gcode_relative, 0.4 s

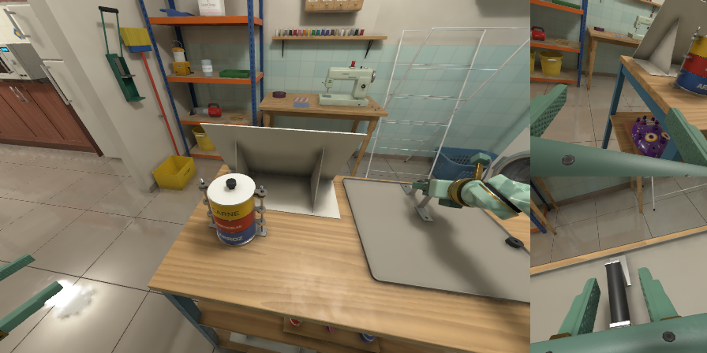R 770 -336 70, 81 10 -57, 12 -99 0, 44. L 222 503 76, 99 -15 -7, -15 -99 -2, 110. Base. Head 18 38. Camera 212 26 445, 75 24 -62, 30 -95 0

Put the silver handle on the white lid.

T1 G91 G1 X3.9 Y0.7 Z-2.8
